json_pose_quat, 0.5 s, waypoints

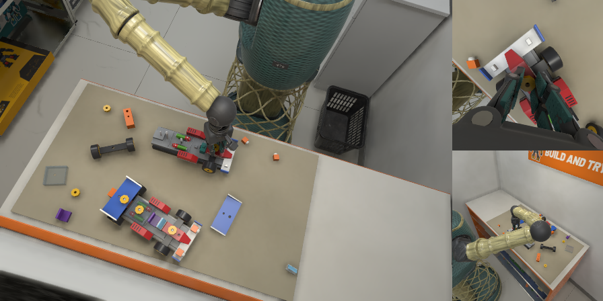R 566 -145 104, 1 1 -100, 60 -80 0, 23. Base. Camera 1020 -96 1083, -42 -1 -91, -26 96 11
{"arm": {"position": [0.566, -0.145, 0.104], "rotation": [0.003, -0.949, -0.316, -0.005], "gripper": 0.023}, "base": [0.000, 0.000, 0.000]}

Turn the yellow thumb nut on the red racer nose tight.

{"arm": {"position": [0.565, -0.145, 0.104], "rotation": [0.005, -0.993, 0.118, -0.006], "gripper": 0.000}, "base": [0.000, 0.000, -0.001]}
